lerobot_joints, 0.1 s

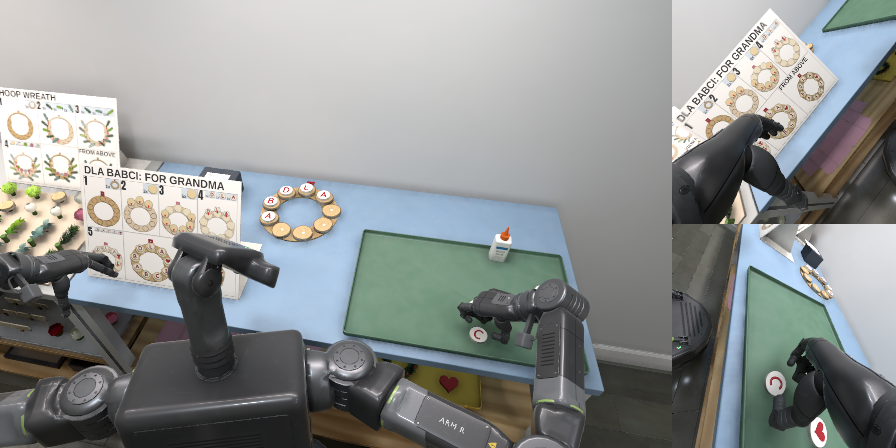R joints 96 133 -74 106 134 -82 -69, 215 -543 31, 0 0 -100, 74 68 0, 30, tips 15 16 107, 16 78 108, 6 44 74, -10 40 66, -22 39 60. L joints 103 96 -40 130 120 -84 6, 338 308 147, 3 -3 -100, -79 61 -4, 96, tips 15 12 123, 21 -106 124, 4 -106 125, -13 -107 122, -28 -104 102. Torso joints 108. Base. Camera -246 -168 880, 70 -7 -71, -11 -99 -1
{"right_j1.pos": 96.1, "right_j2.pos": 133.0, "right_j3.pos": -73.5, "right_j4.pos": 105.6, "right_j5.pos": 133.9, "right_j6.pos": -82.4, "right_j7.pos": -68.9, "right_grip.pos": 31, "right_thumb_x.pos": 15.5, "right_thumb_y.pos": 15.6, "right_thumb_z.pos": 107.0, "right_index_x.pos": 15.9, "right_index_y.pos": 77.7, "right_index_z.pos": 107.6, "right_middle_x.pos": 6.2, "right_middle_y.pos": 43.7, "right_middle_z.pos": 74.0, "right_ring_x.pos": -9.6, "right_ring_y.pos": 40.0, "right_ring_z.pos": 65.9, "right_little_x.pos": -21.6, "right_little_y.pos": 39.3, "right_little_z.pos": 59.6, "left_j1.pos": 103.2, "left_j2.pos": 96.3, "left_j3.pos": -40.3, "left_j4.pos": 129.9, "left_j5.pos": 119.8, "left_j6.pos": -83.9, "left_j7.pos": 6.0, "left_grip.pos": 100, "left_thumb_x.pos": 15.1, "left_thumb_y.pos": 12.0, "left_thumb_z.pos": 123.1, "left_index_x.pos": 21.1, "left_index_y.pos": -105.7, "left_index_z.pos": 124.2, "left_middle_x.pos": 4.0, "left_middle_y.pos": -106.2, "left_middle_z.pos": 125.3, "left_ring_x.pos": -12.5, "left_ring_y.pos": -106.9, "left_ring_z.pos": 121.5, "left_little_x.pos": -28.1, "left_little_y.pos": -104.4, "left_little_z.pos": 102.2, "t1.pos": 108.0, "forward.pos": 0.0, "left.pos": 0.0, "turn_left.pos": 0.0}

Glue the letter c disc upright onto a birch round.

{"right_j1.pos": 96.2, "right_j2.pos": 133.1, "right_j3.pos": -73.9, "right_j4.pos": 105.6, "right_j5.pos": 133.8, "right_j6.pos": -82.3, "right_j7.pos": -69.1, "right_grip.pos": 31, "right_thumb_x.pos": 15.4, "right_thumb_y.pos": 15.5, "right_thumb_z.pos": 107.0, "right_index_x.pos": 15.6, "right_index_y.pos": 77.8, "right_index_z.pos": 107.6, "right_middle_x.pos": 6.2, "right_middle_y.pos": 43.8, "right_middle_z.pos": 73.5, "right_ring_x.pos": -9.7, "right_ring_y.pos": 40.0, "right_ring_z.pos": 65.8, "right_little_x.pos": -21.4, "right_little_y.pos": 39.4, "right_little_z.pos": 59.6, "left_j1.pos": 103.1, "left_j2.pos": 96.3, "left_j3.pos": -40.3, "left_j4.pos": 129.9, "left_j5.pos": 119.8, "left_j6.pos": -83.9, "left_j7.pos": 6.0, "left_grip.pos": 100, "left_thumb_x.pos": 15.1, "left_thumb_y.pos": 12.0, "left_thumb_z.pos": 123.1, "left_index_x.pos": 21.1, "left_index_y.pos": -105.7, "left_index_z.pos": 124.2, "left_middle_x.pos": 4.0, "left_middle_y.pos": -106.2, "left_middle_z.pos": 125.3, "left_ring_x.pos": -12.5, "left_ring_y.pos": -106.9, "left_ring_z.pos": 121.5, "left_little_x.pos": -28.1, "left_little_y.pos": -104.4, "left_little_z.pos": 102.2, "t1.pos": 108.0, "forward.pos": 0.0, "left.pos": 0.0, "turn_left.pos": 0.0}
